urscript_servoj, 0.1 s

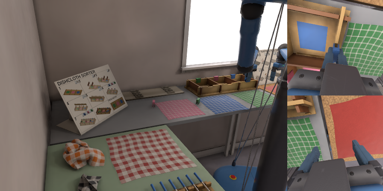R joints -8 7 106 0 -112 -22, 465 -164 112, 0 0 -100, 50 -86 0, 93. L joints -24 16 89 0 -105 -40, 495 35 90, 1 0 -100, -90 -44 0, 15. Torso joints 741. Base. Camera -1259 619 629, 92 12 -38, 13 -99 0
servoj([-0.1335, 0.1170, 1.8426, 0.0013, -1.9553, -0.3923]) # right
rq_move(4) # right
servoj([-0.4117, 0.2767, 1.5587, 0.0002, -1.8295, -0.7019]) # left
rq_move(214) # left
set_torso([0.741])
set_base([0.000, 0.000, 0.0000])

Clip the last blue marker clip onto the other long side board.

servoj([-0.4117, 0.2749, 1.5429, 0.0000, -1.8112, -0.7021]) # left
rq_move(255) # left
set_base([0.000, 0.000, 0.0002])
